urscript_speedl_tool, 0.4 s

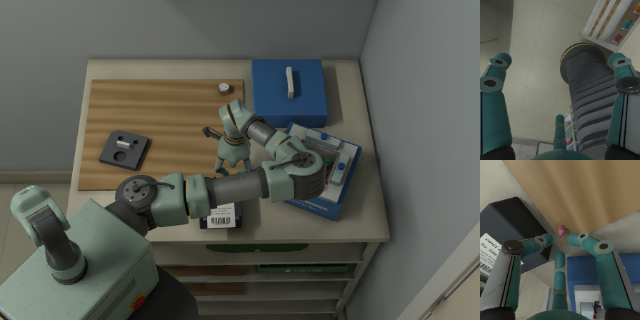R 31 1452 887, -1 100 -6, 87 4 49, 26, tips 0 -21 147, 18 10 147, -18 11 147. L -666 1277 639, 0 100 0, 59 0 81, 142, tips 0 82 147, 71 -41 147, -71 -41 147. Base. Camera 2362, 3 84 54, 100 -4 0

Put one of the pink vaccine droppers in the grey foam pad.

speedl(in_tool([0.001, 0.000, 0.053, 0.00, 0.00, 0.00]), a=5) # right
rq_move(208) # right
set_thumb([0.000, 0.000, 0.000]) # right
set_index([0.000, 0.000, 0.000]) # right
set_middle([0.000, 0.000, 0.000]) # right
speedl(in_tool([0.000, 0.000, 0.000, 0.00, 0.00, 0.00]), a=5) # left
rq_move(0) # left
set_thumb([0.000, 0.000, 0.000]) # left
set_index([0.000, 0.000, 0.000]) # left
set_middle([0.000, 0.000, 0.000]) # left
set_base([0.000, 0.000, 0.000])
